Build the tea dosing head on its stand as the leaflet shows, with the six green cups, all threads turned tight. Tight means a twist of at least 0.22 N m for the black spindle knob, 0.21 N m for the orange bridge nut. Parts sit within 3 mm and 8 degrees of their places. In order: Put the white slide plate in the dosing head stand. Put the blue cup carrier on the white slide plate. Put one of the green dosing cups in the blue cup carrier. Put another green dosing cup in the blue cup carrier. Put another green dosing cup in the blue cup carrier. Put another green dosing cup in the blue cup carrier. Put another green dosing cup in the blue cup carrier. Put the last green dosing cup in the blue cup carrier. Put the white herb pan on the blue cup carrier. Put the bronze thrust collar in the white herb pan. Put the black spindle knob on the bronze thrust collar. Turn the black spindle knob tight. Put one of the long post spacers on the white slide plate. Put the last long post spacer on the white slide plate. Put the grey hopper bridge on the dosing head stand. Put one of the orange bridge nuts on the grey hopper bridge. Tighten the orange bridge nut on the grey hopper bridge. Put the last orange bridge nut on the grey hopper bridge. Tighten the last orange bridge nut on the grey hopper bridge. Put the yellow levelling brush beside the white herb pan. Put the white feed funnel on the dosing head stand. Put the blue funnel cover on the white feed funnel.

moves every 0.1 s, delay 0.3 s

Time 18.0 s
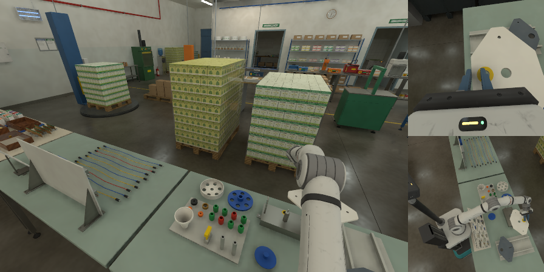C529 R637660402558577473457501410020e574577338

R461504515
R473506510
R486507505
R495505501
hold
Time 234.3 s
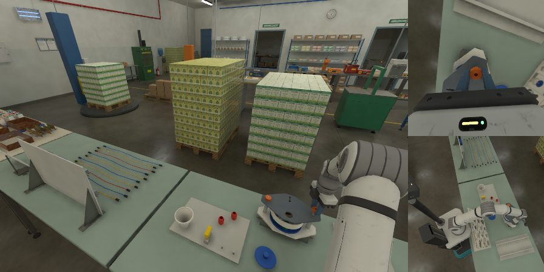C529 R626669380501600500495500400028e585556317

R500505500
R500503500
hold
hold
R500501500500521500500
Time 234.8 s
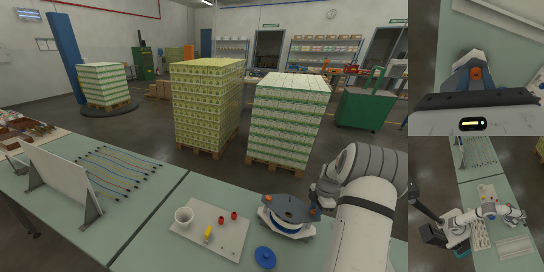C529 R626672380501600500495500400028e586558318

R500501500500543500500
R500501500500551500500
R500501500500552500500
R500501500500552500500
R500501500500552500500
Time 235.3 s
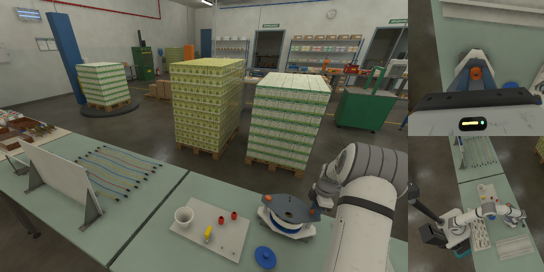C529 R626672380501600500457501410028e586558318

R500501500500552500500
R500501499500552500500
R500501500500552500500
R500501500500552500500
R500501500500552500500
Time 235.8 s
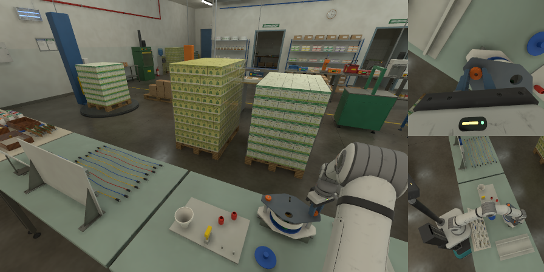C529 R626672380501600500401501485028e586558318

R500501500500552500500
R500501500500552500500
R500501500500552500500
R500501500500551500500
R500501500500551500500
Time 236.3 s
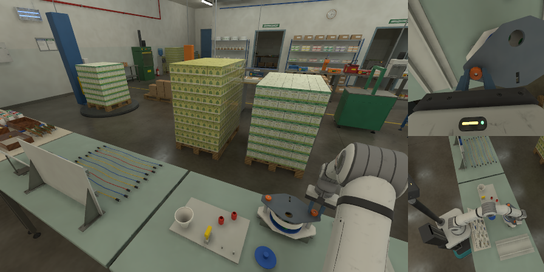C529 R626672380500600499425501566028e586558319

R500501500500552500500
R500501500500552500500
R500501500500552500500
R500501500500552500500
R500501500500551500500
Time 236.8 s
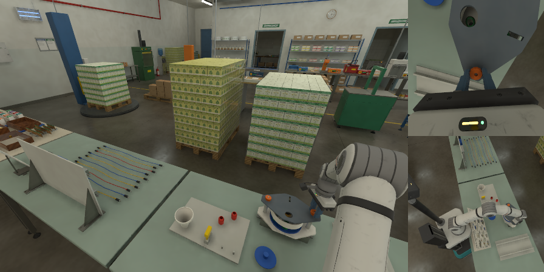C529 R626672380500600499512501599028e586558319

R500501500500551500500
R500501500500552500500
R500501500500552500500
R500501500500552500500
R500501500500548500500
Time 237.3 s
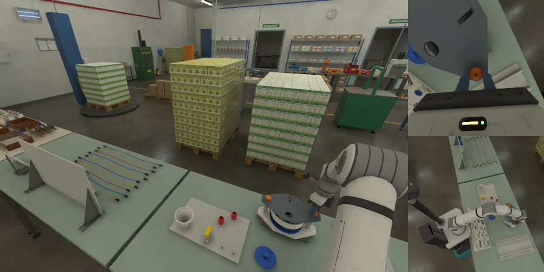C529 R626672380499600500593501538028e586558318

R500500500500530500500
hold
R500500500500502500500
hold
hold
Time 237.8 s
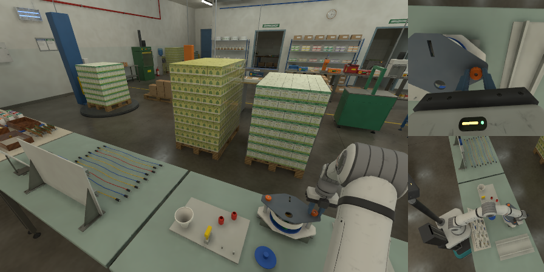C529 R626672380500600500593501464028e586558318

R500500500500500500510
R500500500500500500507
hold
hold
R500500500500496500500
R500500499500477500500
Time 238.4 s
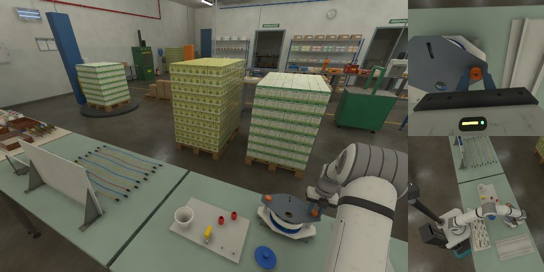C529 R626672380500600500593501464035e586558318

R500500499500457500500
R500500500500447500500
R500500500500445500500
R500500500500445500500
R500500500500445500500
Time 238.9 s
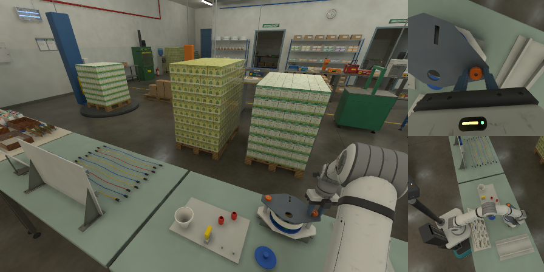C529 R626672380499600500600501506035e586558318

R500500500500445500500
R500499499500445500500
R500499499500446500500
R500500500500446500500
R500500500500445500500
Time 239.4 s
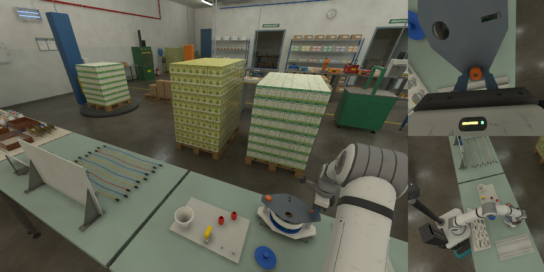C529 R626672380500600499536501593035e586558318

R500500500500445500500
R500499500500445500500
R500500500499445500500
R500500500499446500500
R500500500500446500500
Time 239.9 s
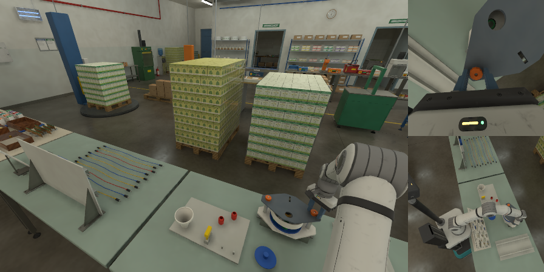C529 R626672380500600500439500579035e586558319

R500499499500445500500
R500500499500445500500
R500500500500445500500
R500500500500445500500
R500499500500445500500
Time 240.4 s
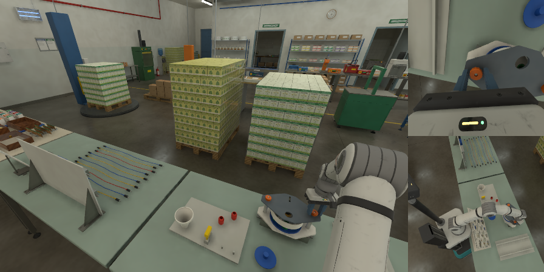C529 R626672380501600500401501489035e586558319

R500500500500446500500
R500500500500446500500
R500500500500445500500
R500499500500445500500
R500500500500445500500
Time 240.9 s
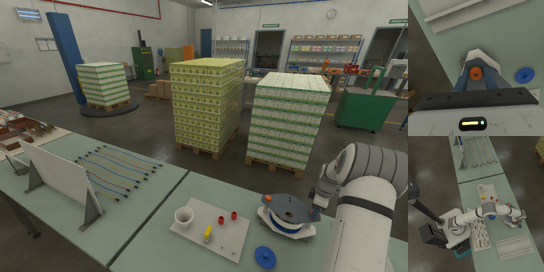C529 R626673380501600500458500409035e586558318

R500500500500445500500
R500500500500449500500
R500499500500468500500
hold
hold
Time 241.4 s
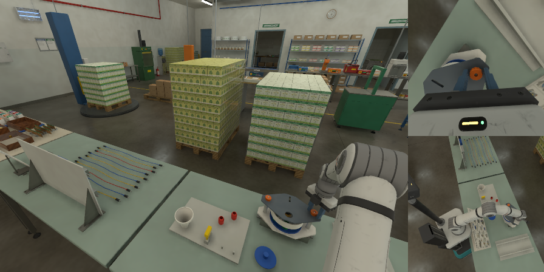C529 R626672380500600500547500412035e586558318

R500500499500500500465
hold
hold
hold
R500500500500504500500
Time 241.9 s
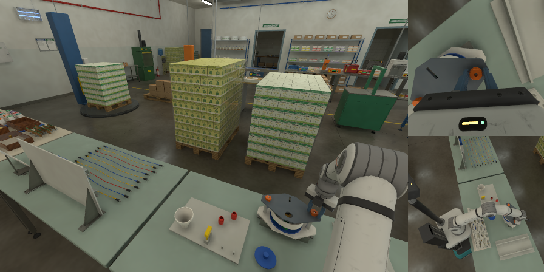C529 R626672380500600500563500422030e586558318

R500500500500523500500
R500500500500544500500
R500500500500553500500
R500500500500554500500
R500500500500555500500
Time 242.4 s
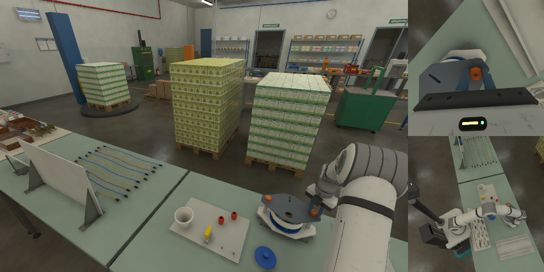C529 R626672380500600500543500410029e586558318

R500500500500555500500
R500500500500555500500
R500500500500555500500
R500500500500555500500
R500500499500555500500
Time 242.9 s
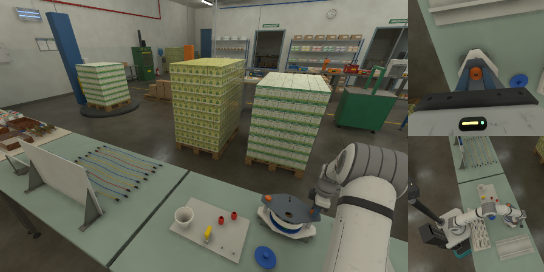C529 R626672380500600500437500423029e586558318

R500500499500555500500
R500500499500555500500
R500500499500555500500
R500500499500555500500
R500500499500555500500
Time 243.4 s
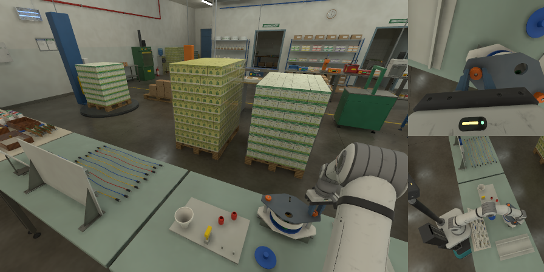C529 R626672380500600500400500504029e586558318

R500500499500555500500
R500500499500555500500
R500500499500555500500
R500500499500555500500
R500500499500554500500
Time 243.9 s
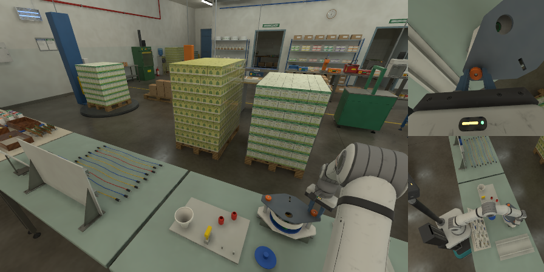C529 R626673380500600500462500592029e586558318

R500500499500554500500
R500500500500555500500
R500500500500555500500
R500500500500555500500
R500500500500555500500
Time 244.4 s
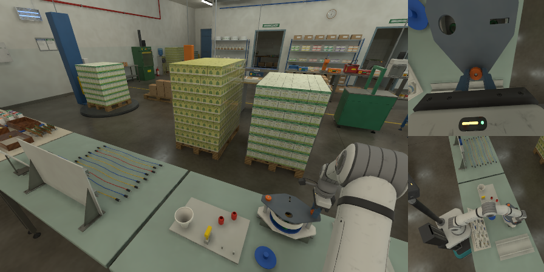C529 R626673380500600500550500587029e586558318

R500500500500555500500
R500500500500555500500
R500500500500551500500
R500500500500532500500
R500500500500512500500
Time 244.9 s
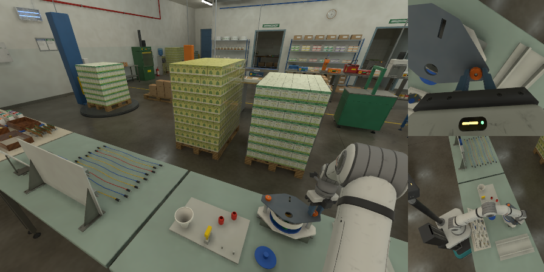C529 R626673380500600500600500501029e586558318

hold
hold
R500500500500500500510
R500500500500500500507
hold
hold
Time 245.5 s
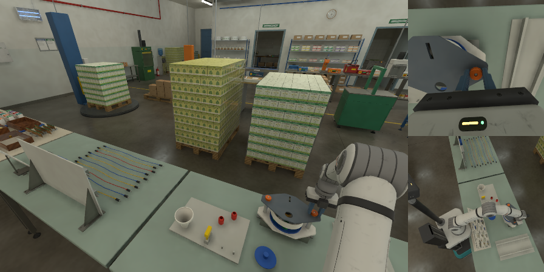C529 R626673380500600500593500463029e586558318

R500500499500496500500
R500500499500477500500
R500500500500457500500
R500499500500447500500
R500500500500445500500
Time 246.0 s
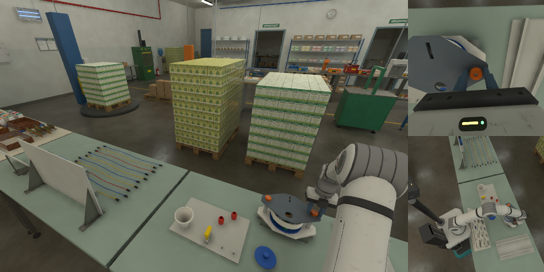C529 R626673380500600500595500469036e586558318

R500500500500445501500
R500500500500445501500
R500499500500445500500
R500499499500445500500
R500500499500446500500
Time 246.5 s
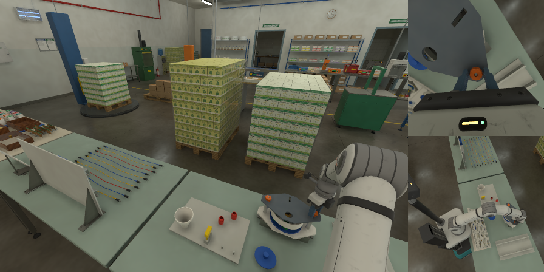C529 R626673380499600500578501563036e587559319

R500500500500446500500
R500500500500445500500
R500500500500445500500
R500500500500445500500
R500500500500445500500
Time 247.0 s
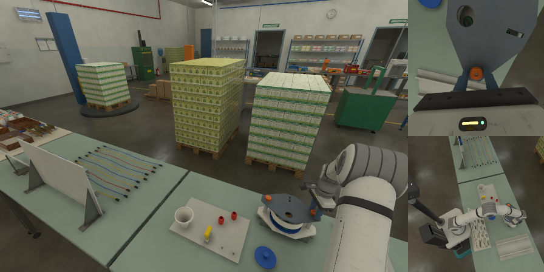C529 R626673380500600499497501600036e586558319

R500499500500445500500
R500499499500446500500
R500500499500446500500
R500500500500445500500
R500500500500445500500
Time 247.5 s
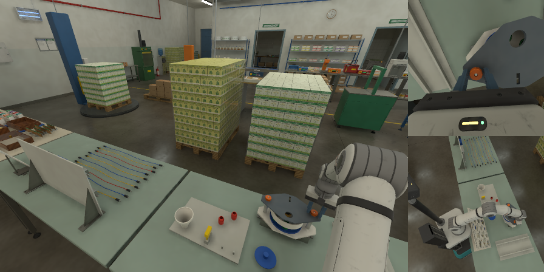C529 R626673380500600499408501540036e586558319

R500500500500445500500
R500500500500445500500
R500499500500446500500
R500499500500446499500
R500500500500445499500
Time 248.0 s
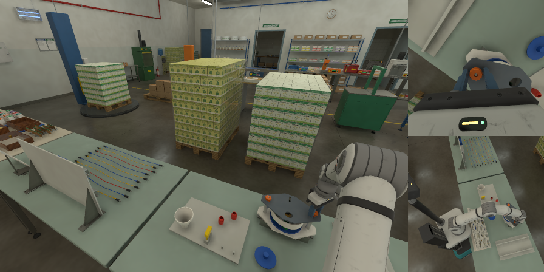C529 R626673380500600500413500451036e586558318

R500500500500445500500
R500500500500445500500
R500500500500445500500
R500500500500449500500
R500500500500468500500
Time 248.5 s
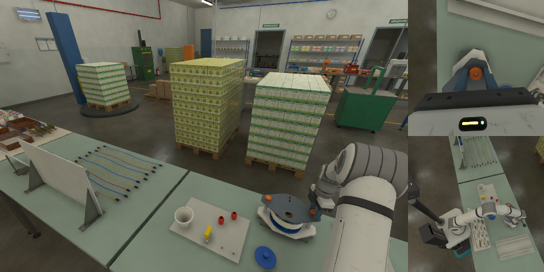C529 R626673380501600500508500400036e586558318

hold
hold
R500499500500500500464
hold
hold
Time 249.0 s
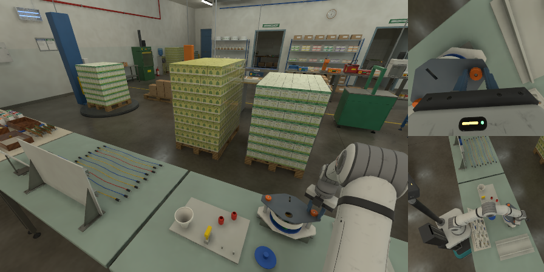C529 R626673380500600501562500422036e586558318

hold
hold
hold
R500500499500504500500
R500500499500523500500
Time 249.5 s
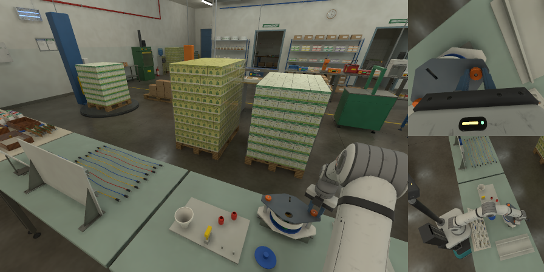C529 R626673380500600501562500422028e586558318

R500500499500544500500
R500500499500553500500
R500500500500554500500
R500500500500554500500
R500500500500555500500
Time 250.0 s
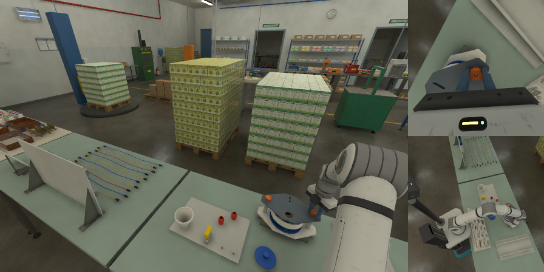C529 R626673380501600501513500401028e586558318

R500500500500555500500
R500500500500555500500
R500500500500555500500
R500500500500555500500
R500500500500555500500
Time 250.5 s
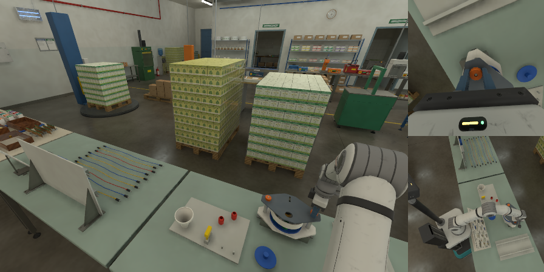C529 R626673380501600500422500437028e586558319

R500500500500555500500
R500500500500555500500
R500500500500554500500
R500500500500554500500
R500500500500555500500
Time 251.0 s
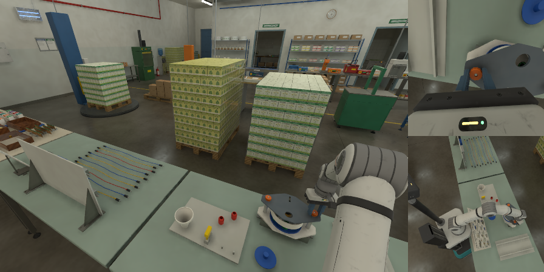C529 R626673380500600499403501525028e586558319

R500500500500555500500
R500500500500555500500
R500500500500555500500
R500500500500555500500
R500500499500555500500
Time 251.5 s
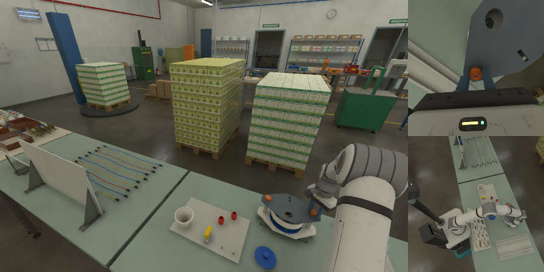C529 R626673380500600499471501596028e586559319

R500500499500555500500
R500500499500555500500
R500500499500554500500
R500500499500554500500
R500500499500555500500
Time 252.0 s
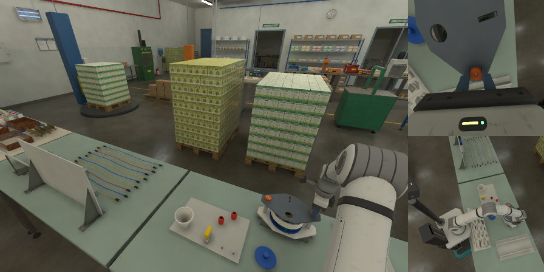C529 R626673380499600500567501574028e587558319

R500500499500555500500
R500500499500551500500
R500500499500532500500
R500500499500512500500
hold
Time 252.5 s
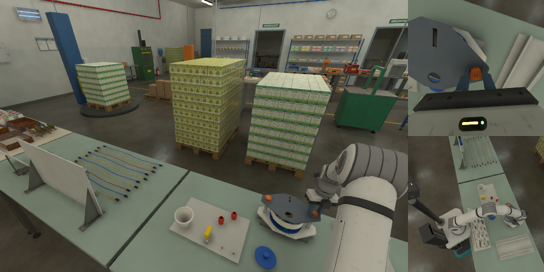C529 R626673380500600501596501473028e586558318

hold
R500500499500499500510
R500500499500499500507
hold
hold
R500500500500496500500
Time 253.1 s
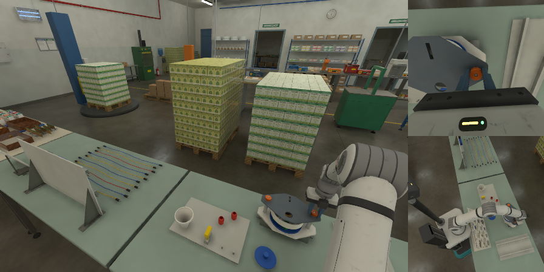C529 R626673380499600501593501463029e587558318

R500500500500477500500
R500500500500457500500
R500499500500447500500
R500499500500445500500
R500500500500445500500
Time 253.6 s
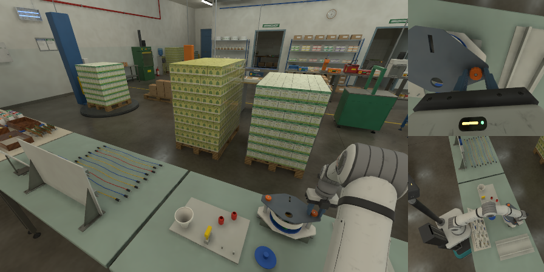C529 R626673380499600501600501496035e587558318

R500500500500445500500
R500500500500445500500
R500500500500446500500
R500500500500446500500
R500499500500445500500
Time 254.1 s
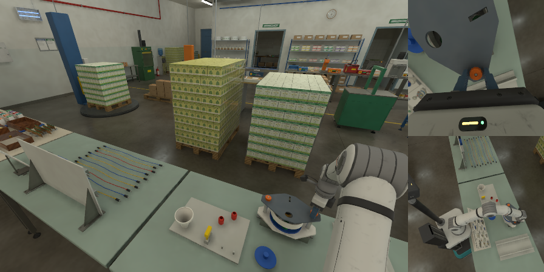C529 R626673380499600500563501577035e587559319

R500499500500445500500
R500500499500445500500
R500500499500445500500
R500499500500446500500
R500499500500446500500
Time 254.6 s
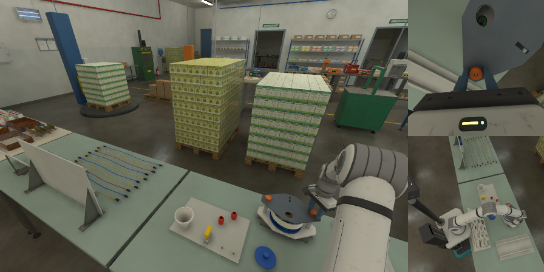C529 R626673380500600499457501590035e586559319

R500500500500445500500
R500500500500445500500
R500500500500445500500
R500500500500445500500
R500500499500445500500
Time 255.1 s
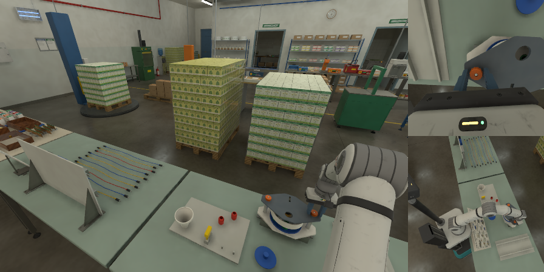C529 R626673380501600500400501510035e586558319

R500500499500446500500
R500500500500446500500
R500500500500445500500
R500500500500445500500
R500499500500445500500
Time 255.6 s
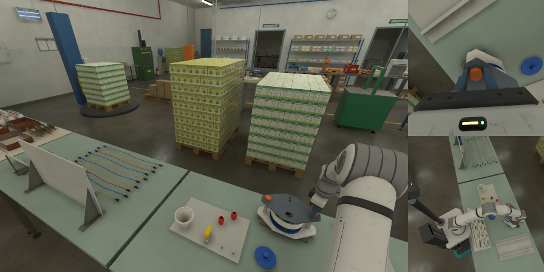C529 R626673380500600500432500427035e586558319

R500499500500445500500
R500500500500446500500
R500500500500449500500
R500500500501468500500
R500500500501489500500
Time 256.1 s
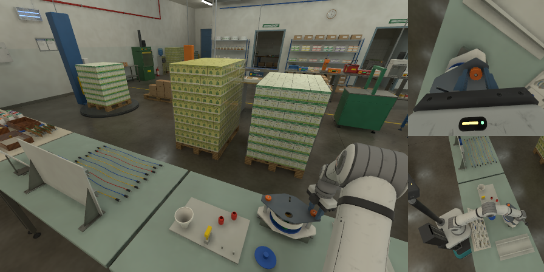C529 R626673380500600500528500404035e586558319

hold
R500499500500500500465
hold
hold
hold
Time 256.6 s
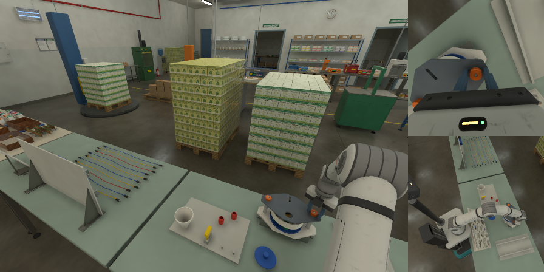C529 R626673380500600501562501422035e587558318

R500500499500504500500
R500500499500523500500
R500500499500543500500
R500500499500553500500
R500500499500555500500
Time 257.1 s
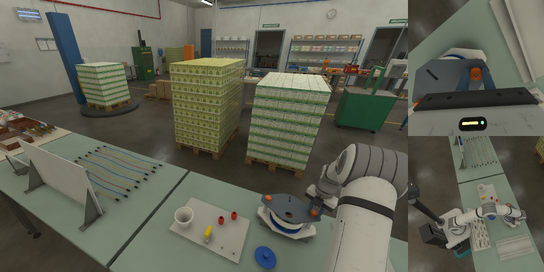C529 R626673380500600501557501418028e586558318

R500500500500555500500
R500500500500555500500
R500500500500555500500
R500500500500554500500
R500500500500554500500
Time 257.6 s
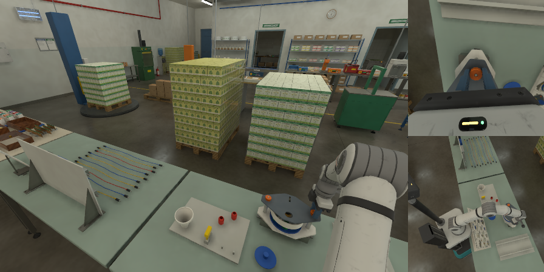C529 R626673380501600501453501412028e586558319

R500500500500555500500
R500500500500555500500
R500500500500555500500
R500500500500555500500
R500500500500555500500
